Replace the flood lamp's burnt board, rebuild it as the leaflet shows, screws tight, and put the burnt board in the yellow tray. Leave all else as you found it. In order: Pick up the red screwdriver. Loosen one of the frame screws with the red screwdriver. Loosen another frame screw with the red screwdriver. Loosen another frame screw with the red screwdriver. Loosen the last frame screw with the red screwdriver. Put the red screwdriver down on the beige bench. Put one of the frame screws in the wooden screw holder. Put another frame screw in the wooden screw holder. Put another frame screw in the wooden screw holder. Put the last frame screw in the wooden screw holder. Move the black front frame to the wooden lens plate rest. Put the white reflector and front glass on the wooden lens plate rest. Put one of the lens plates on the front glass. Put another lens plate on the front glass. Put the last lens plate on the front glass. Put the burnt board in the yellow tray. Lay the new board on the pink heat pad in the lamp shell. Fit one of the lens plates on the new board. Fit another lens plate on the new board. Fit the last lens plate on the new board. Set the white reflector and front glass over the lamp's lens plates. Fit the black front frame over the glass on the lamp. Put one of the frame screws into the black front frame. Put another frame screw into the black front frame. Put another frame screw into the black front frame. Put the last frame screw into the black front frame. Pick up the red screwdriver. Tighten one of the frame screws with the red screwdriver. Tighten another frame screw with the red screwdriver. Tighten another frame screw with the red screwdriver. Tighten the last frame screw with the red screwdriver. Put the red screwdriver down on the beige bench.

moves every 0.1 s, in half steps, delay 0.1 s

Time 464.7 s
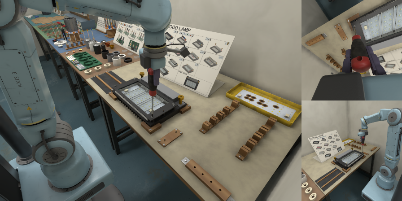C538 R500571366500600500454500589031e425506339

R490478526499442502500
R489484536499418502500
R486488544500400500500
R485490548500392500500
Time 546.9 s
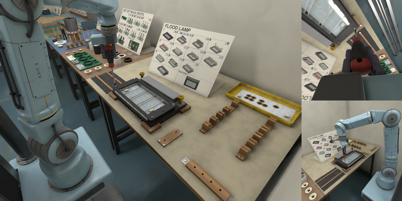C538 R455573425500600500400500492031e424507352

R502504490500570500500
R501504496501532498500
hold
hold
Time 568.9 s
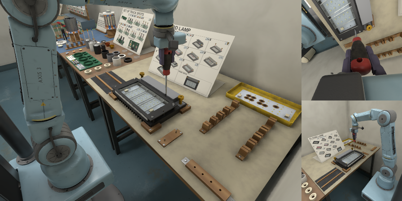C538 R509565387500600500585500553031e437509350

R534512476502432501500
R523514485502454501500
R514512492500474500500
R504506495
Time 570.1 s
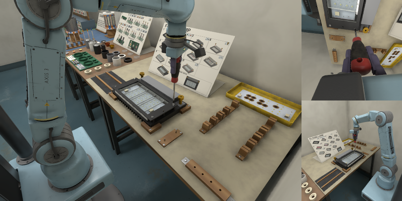C538 R517571383500600500552500585031e443510351

R500510500
R500506500
hold
hold
R496506505500540500500
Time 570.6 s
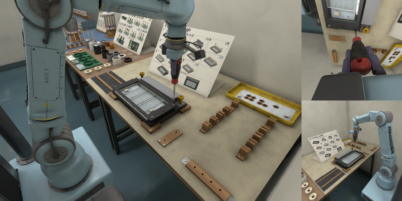C538 R517572383500600500552500585031e444510351

R492506510500582500500
R493506512498596499500
R495506513500596500500
R497506514501598498500
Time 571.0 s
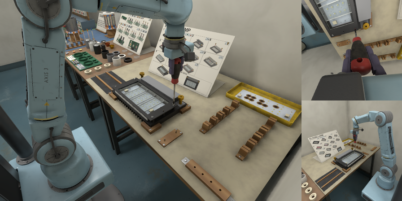C538 R516573384500600500586500551031e443510352

R499506515501598498500
R503506514500598500500
R506506513500600500500
R506506513501602498500
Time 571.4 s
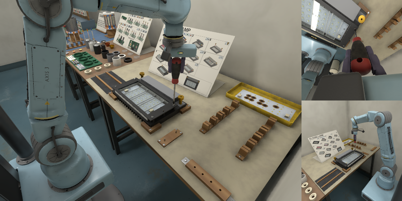C538 R516573387500600500598501480031e443511354

R509504512499604497500
R511504510500604500500
R514504507500602500500
R513504505501604498500
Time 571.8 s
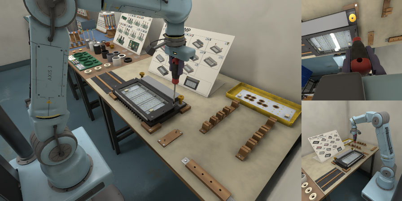C538 R517573389500600500556500417031e444512358

R514504503500606500500
R515504499500606500500e503508527
R514504497500608500500
R513504494499608497500
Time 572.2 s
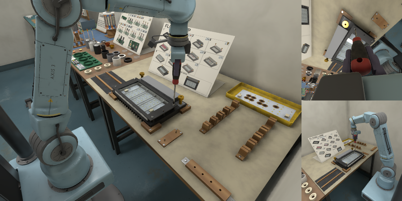C538 R520573390499600500481500402031e445513362

R512504491501610498500
R510504489500612500500
R507504488500612500500
R503502486501612498500
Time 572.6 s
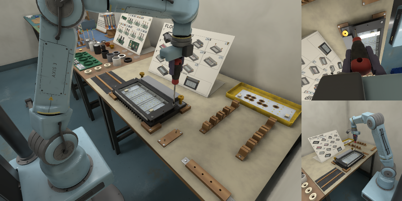C538 R523573388500600500414500448031e445514366

R499502485501612498500
R497502486500612500500
R494502487500612500500
R491502488500612500500e484508532
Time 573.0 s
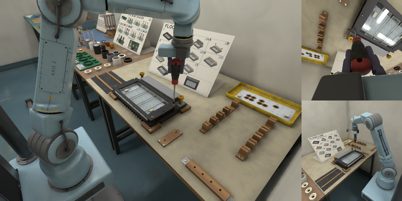C538 R523573385500600500404500529031e444515370

R488502491501610498500e482508536
R491500497498574499500e487506523
R501494503500490500500e500498494
R509488505500418500500
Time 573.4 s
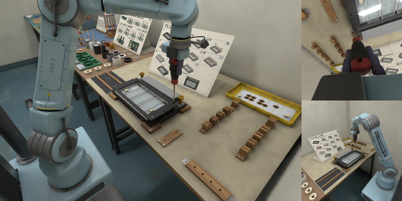C538 R521573383500600500450500586031e440517376

R510490508502392501500
R509498512501392503500
R505500515499392502500
R503498516499388502500
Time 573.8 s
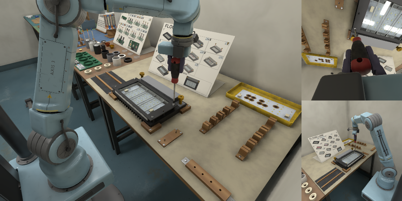C538 R523572385500600500405500532031e443515370

R499500515499390502500
R497502514500390500500
R493500512500390500500
R490500511499390502500
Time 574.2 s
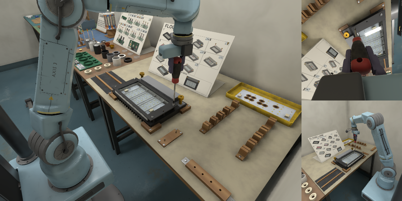C538 R523572388500600500413500450031e445514366

R488500509499390502500
R487498506500394500500
R486500503500394500500
R487500501500394500500
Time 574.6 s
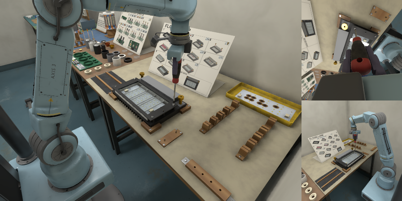C538 R520572390500600500478500403031e445513361

R488498498500396500500
R487500495500398500500
R488500493499400502500
R491498490499398502500
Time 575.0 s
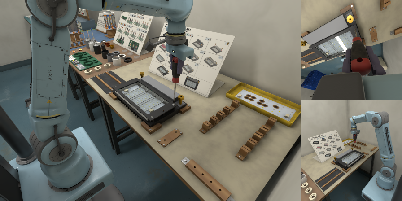C538 R518572389500600500554500416031e444511357

R491500488500398500500
R494500487500398500500
R496498488500404500500
R500502487500402500500
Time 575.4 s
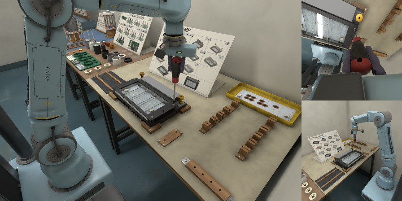C538 R516572387500600500597500478031e443510354

R502508488500402500500
R504512489500416500500
R501508496500486500500
R499506508500560500500e495502513
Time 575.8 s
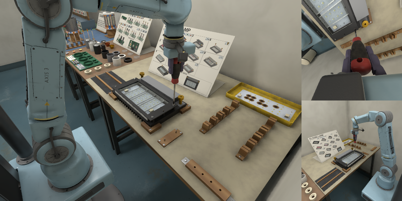C538 R516573385500600500589500546031e443510351

R498504512500592500500
R499504515501598498500
R503504514500598500500
R506504513500600500500
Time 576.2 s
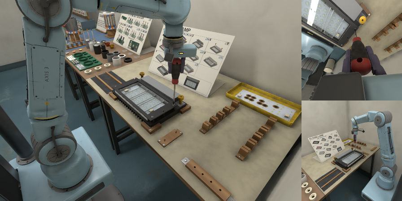C538 R515573386500600500600500491031e442510354

R508504514500604500500
R509504510501602498500
R511504510500604500500
R512504507501604498500
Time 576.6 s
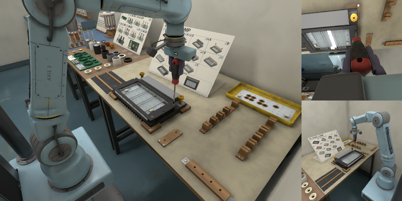C538 R517573389500600500566500425031e443511357

R515504506500608500500
R516504502500608500500
R516504497501610498500
R512504496501608498500
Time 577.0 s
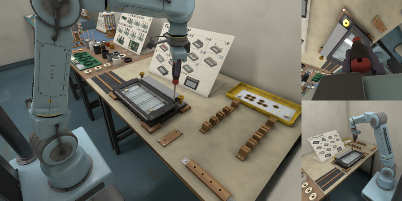C538 R520573390499600500493500400031e445513361

R514504492501610498500
R512504491500612500500e501508526
R509504488501612498500e497506526
R505504487499614497500
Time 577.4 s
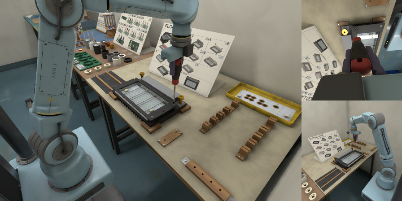C538 R522573388500600500422500437031e445514365

R503502486501614498500
R501502485500612500500
R496502488500614500500
R491502488499614497500
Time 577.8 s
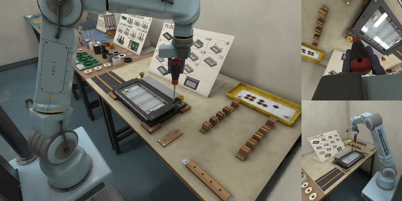C538 R523573385499600500401499517031e444515369

R489502490499612497500
R488502491501610498500
R491502495500578500500
R496502499500536500500
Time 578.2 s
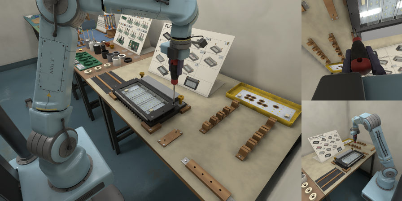C538 R521573383500600500447500585031e441516374

hold
hold
R505496504498452499500
R512490509500406500500
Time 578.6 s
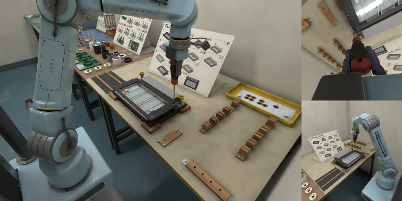C538 R521573382500600500461500592031e440516376

R512490509501392503500
R509494510499392502500
R506498513499390502500
R503500514500390500500
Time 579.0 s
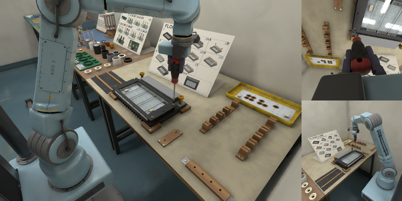C538 R523572384500600500407500538031e443515370

R501502515500392500500
R496500516499390502500
R495498513499390502500
R491500512499388502500
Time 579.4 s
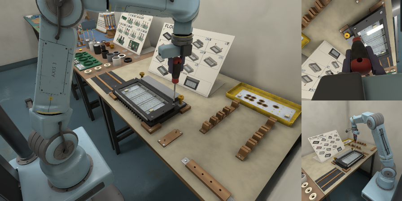C538 R523572388500600500410500457031e445514366

R488500509500392500500
R487500506500394500500
R486498503499394502500
R489500502499396502500
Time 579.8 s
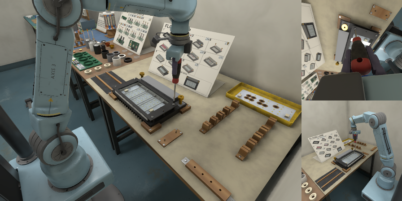C538 R521572390500600500473500404031e445513361

R487500500500396500500
R487500495500396500500
R488500493500398500500
R490500492500398500500
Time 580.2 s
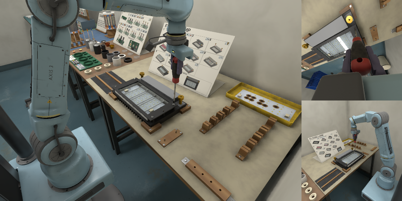C538 R518572389500600500550500413031e444512357

R491498490500400500500
R493500489499402502500
R497500486500402500500
R499500487500402500500e494498493
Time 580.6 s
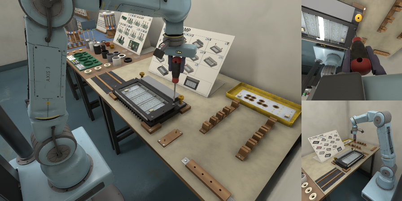C538 R516572387500600500596500472031e443511354

R500504487500402500500
R502512488500408500500
R503510492500462500500
R500506504500540500500
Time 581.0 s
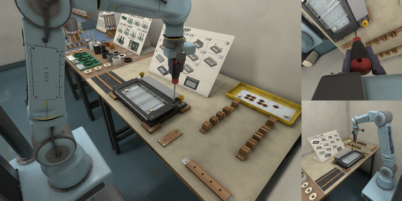C538 R516573385500600500590500543031e442510352

R498504512500586500500
R499504515500598500500
R501504515500598500500
R505504515500600500500
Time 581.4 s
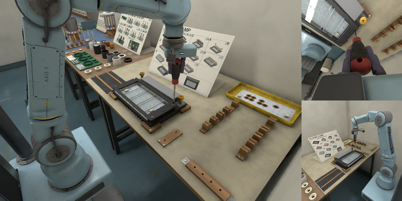C538 R515573386500600500600500497031e442510353

R508504514500604500500
R509504512500606500500
R509504510501604498500
R512504507501604498500
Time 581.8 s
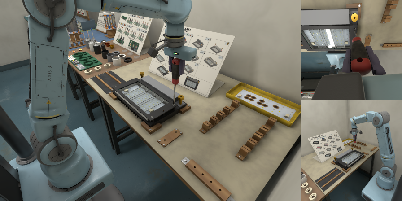C538 R517573389500600500570500429031e443511357

R515504506500604500500
R516504504500606500500
R515504499500608500500
R514504497501608498500
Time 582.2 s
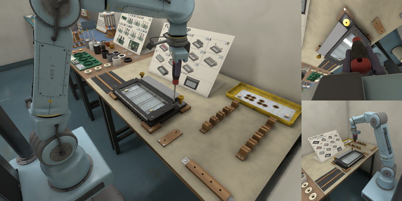C538 R520573390500600500499500400031e445513361

R511504493501610498500e499506525
R512504491501614498500
R510504491500612500500
R507504488500612500500
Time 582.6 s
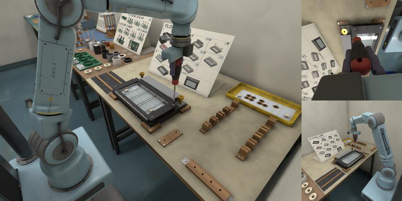C538 R522573388500600500426500433031e445514365

R503504486499614497500
R499502485499614497500
R499502487500614500500
R494502487501612498500
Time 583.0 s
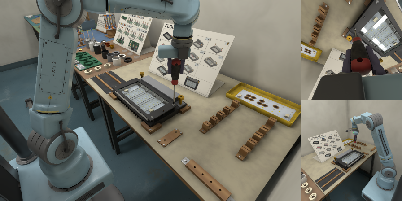C538 R523573385500600500401500511031e444515369

R491502490499612497500
R488502491501614498500
R491502495500590500500
R494502498500546500500
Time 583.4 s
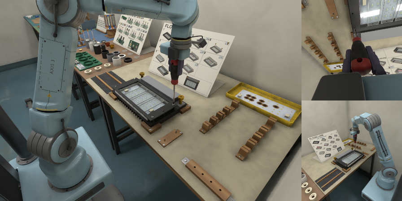C538 R521573383500600500443500582031e441516374

hold
hold
hold
R505496504500452500500
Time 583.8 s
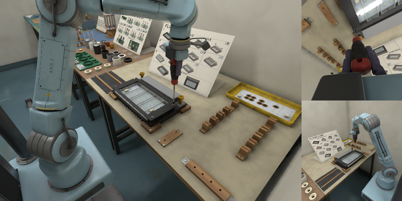C538 R521574382500600500460500592031e440516375

R512490507499406502500
R512488509499390502500
R509496512500392500500
R505500515500388500500
